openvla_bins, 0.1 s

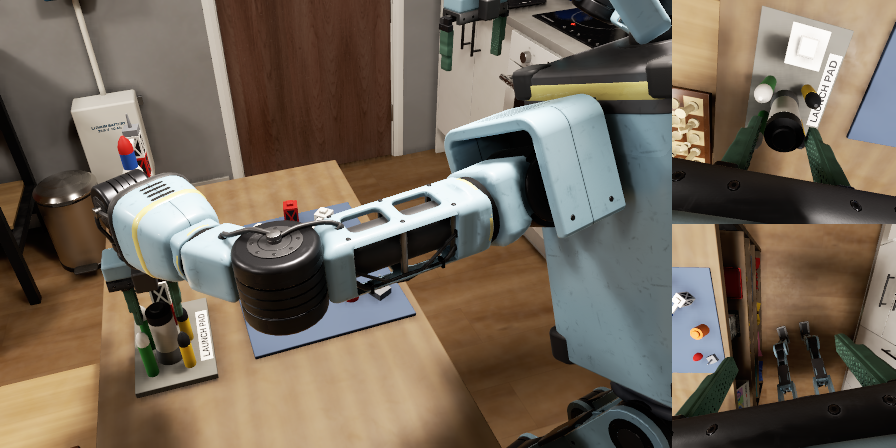R 253 -314 1137, 6 81 58, 85 -34 39, 110. L -279 138 959, 5 82 57, 96 -19 19, 50. Base. Camera 768, -6 -81 -58

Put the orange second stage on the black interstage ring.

128 128 128 128 128 128 255 128 121 123 128 128 128 115 128 128 128
